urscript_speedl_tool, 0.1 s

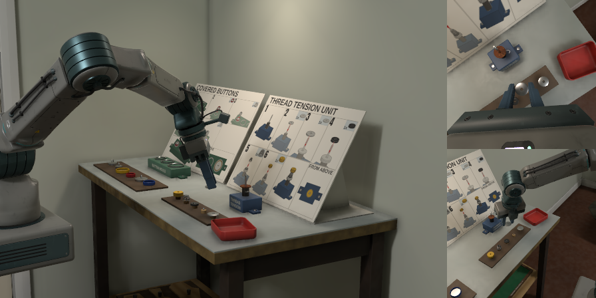R -29 387 1576, 34 94 1, -1 1 -100, 28. Camera 469, 0 19 98, 100 0 0

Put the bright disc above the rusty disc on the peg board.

speedl(in_tool([-0.131, 0.048, 0.061, -0.02, -0.04, 0.05]), a=5)
rq_move(196)
